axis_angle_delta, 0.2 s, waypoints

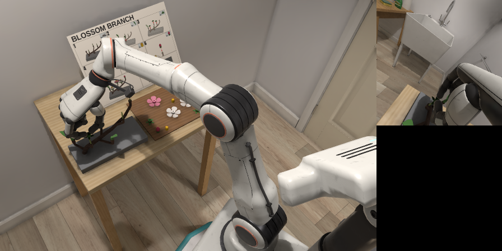R 648 81 141, 1 5 -100, 31 95 5, 0, tips 25 50 155, 27 77 157, 9 64 91, -14 60 82, -31 59 74. Base. Camera 44 412 997, 34 -52 -79, -80 -59 4

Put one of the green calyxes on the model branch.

position: -0.1 0.1 -0.4; rotation: -0.07 1.00 -0.03 0.1; thumb: 0.1 0.5 -0.2; index: 0.1 -0.4 -0.2; middle: 0.0 0.0 0.0; ring: 0.0 0.0 0.0; little: 0.0 0.0 0.0
base: 0.0 -0.1 0.0
